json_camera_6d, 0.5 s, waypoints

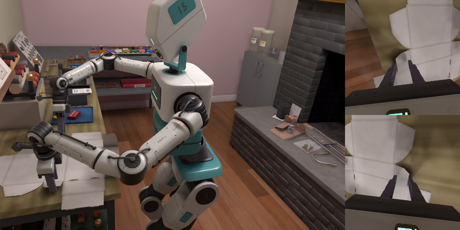R -518 110 1320, 0 99 16, -25 -15 96, 40. L -440 249 1038, -14 74 66, -21 -67 71, 41. Base. Camera 1559, 7 -90 -43
{"right": {"position": [-0.518, 0.110, 1.320], "rotation": [-0.969, 0.043, -0.241, -0.245, -0.154, 0.957], "gripper": 0.040}, "left": {"position": [-0.440, 0.249, 1.038], "rotation": [-0.968, 0.042, -0.247, -0.210, -0.672, 0.710], "gripper": 0.041}, "base": [0.000, 0.000, 0.000]}

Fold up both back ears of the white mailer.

{"right": {"position": [-0.505, 0.103, 1.271], "rotation": [-0.969, 0.041, -0.242, -0.245, -0.107, 0.964], "gripper": 0.040}, "left": {"position": [-0.449, 0.206, 1.063], "rotation": [-0.968, 0.040, -0.249, -0.204, -0.706, 0.678], "gripper": 0.040}, "base": [0.000, 0.000, 0.000]}
